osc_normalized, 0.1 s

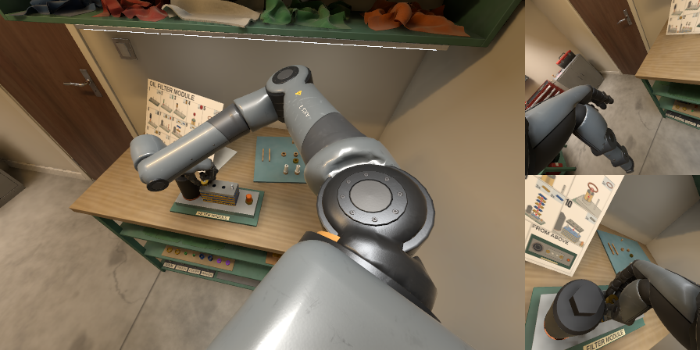R 541 -247 118, 0 0 -100, -13 -99 0, 15, tips 17 30 123, 25 60 124, 6 63 125, -13 42 57. L 542 272 254, 0 0 -100, -100 0 0, 96, tips 17 13 122, 29 -106 123, 6 -107 125, -18 -107 121. Base. Head -48 48. Camera 104 -59 625, 45 -50 -74, -74 -67 0

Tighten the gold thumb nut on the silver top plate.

[-0.004, -0.001, 0.001, -0.003, -0.001, 0.016, 0.99, -0.006, -0.044, 0.012, 0.000, 0.023, 0.008, 0.000, 0.025, 0.013, 0.000, 0.000, 0.000, 0.001, 0.002, -0.003, 0.000, 0.000, 0.000, -1.00, 0.000, 0.000, 0.000, 0.000, 0.000, 0.000, 0.000, 0.000, 0.000, 0.000, 0.000, 0.000, 0.000, 0.000, 0.000, 0.000, 0.000]
